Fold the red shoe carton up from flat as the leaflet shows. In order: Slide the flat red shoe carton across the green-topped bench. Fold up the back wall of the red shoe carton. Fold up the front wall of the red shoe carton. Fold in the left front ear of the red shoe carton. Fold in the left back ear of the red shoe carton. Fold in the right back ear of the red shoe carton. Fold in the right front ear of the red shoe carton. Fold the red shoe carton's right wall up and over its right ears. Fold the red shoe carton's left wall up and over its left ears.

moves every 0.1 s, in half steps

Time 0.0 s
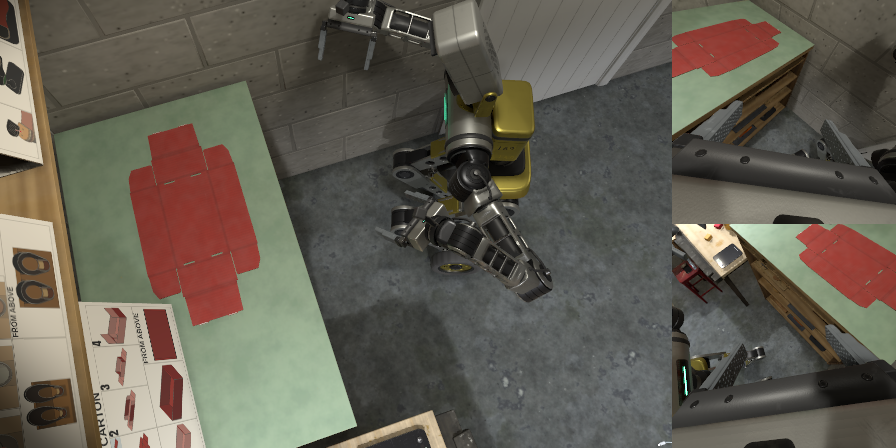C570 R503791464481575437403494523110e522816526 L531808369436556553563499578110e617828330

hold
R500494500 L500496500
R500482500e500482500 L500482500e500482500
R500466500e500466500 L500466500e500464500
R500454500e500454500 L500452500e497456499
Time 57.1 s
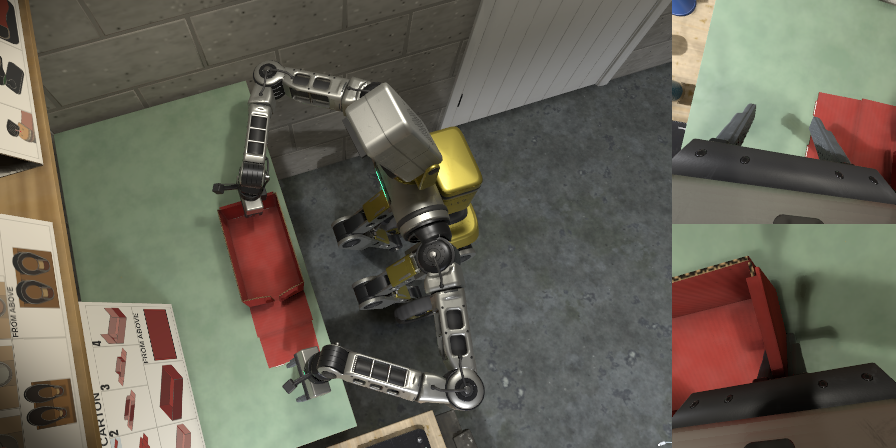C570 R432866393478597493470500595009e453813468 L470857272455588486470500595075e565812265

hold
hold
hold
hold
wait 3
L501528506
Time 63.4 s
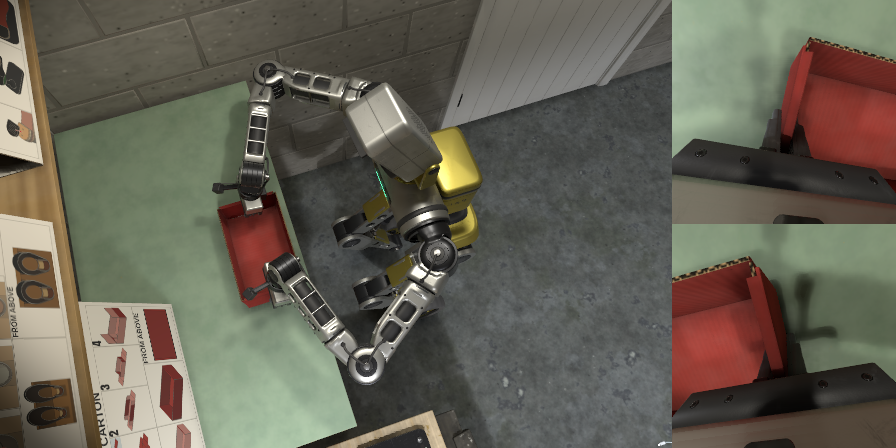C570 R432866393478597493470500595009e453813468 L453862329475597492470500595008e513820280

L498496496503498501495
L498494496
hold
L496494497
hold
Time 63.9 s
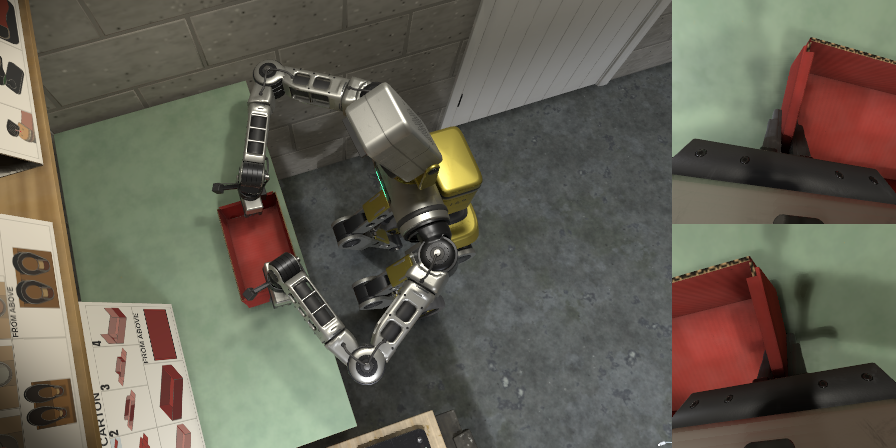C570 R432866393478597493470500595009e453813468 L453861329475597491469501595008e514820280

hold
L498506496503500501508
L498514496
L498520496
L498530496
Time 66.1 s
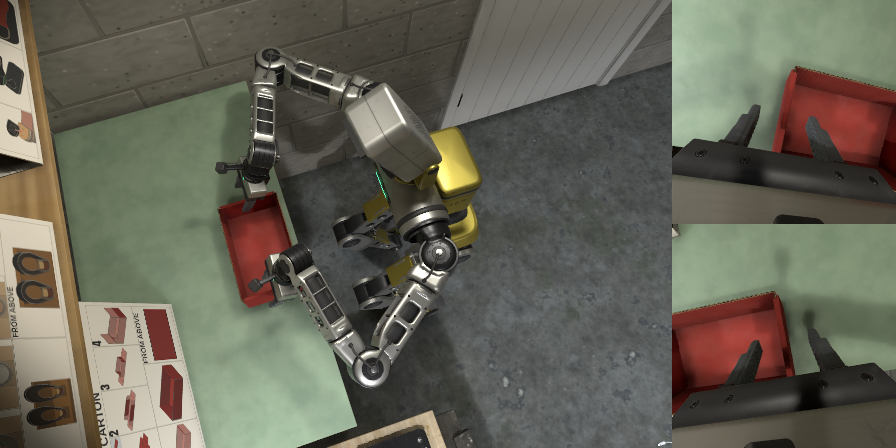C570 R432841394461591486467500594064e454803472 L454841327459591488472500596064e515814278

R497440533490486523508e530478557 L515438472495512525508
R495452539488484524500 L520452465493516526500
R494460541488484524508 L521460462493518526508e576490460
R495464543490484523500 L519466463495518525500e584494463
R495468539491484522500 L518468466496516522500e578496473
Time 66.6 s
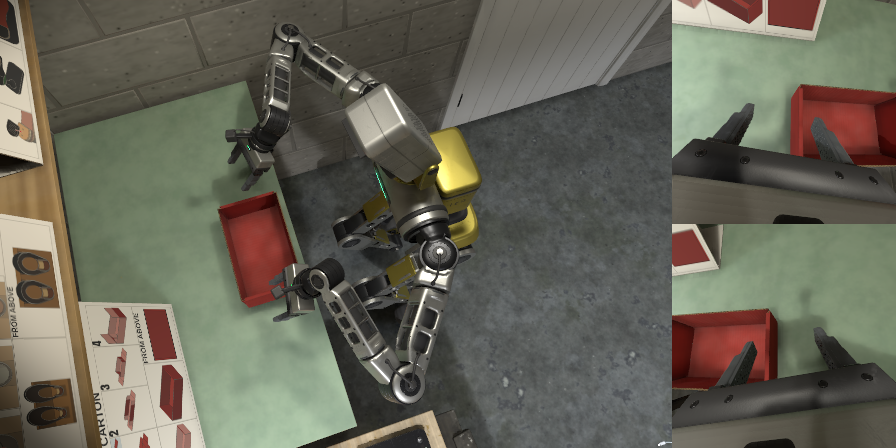C570 R431828406444577470453501588080e465802491 L459828318437577492487500599080e533810269

R497480524496490513500 L511480478498510514500
R498494510498496505500 L505494493498504505500
L501500497
hold
hold
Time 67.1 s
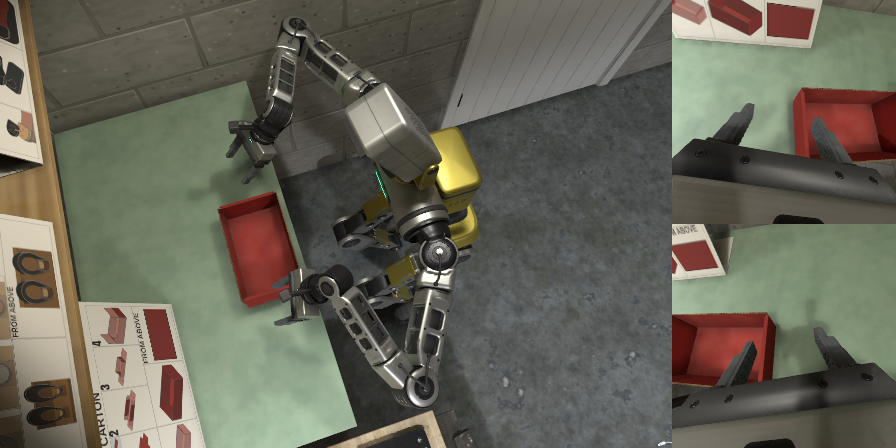C570 R431827408442574466450500587080e470802496 L461826316433574493490500599080e540810267

hold
hold
hold
hold
hold
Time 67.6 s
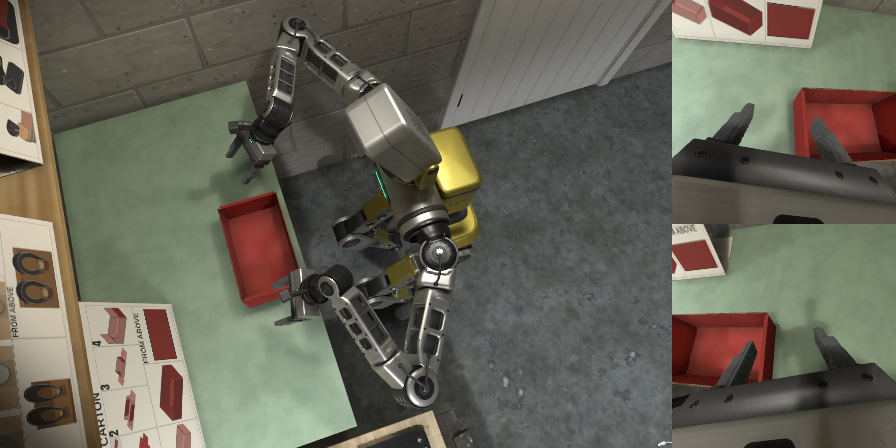C570 R431827408442574467450500587080e470802496 L461827316434574493490500599080e540810267

done
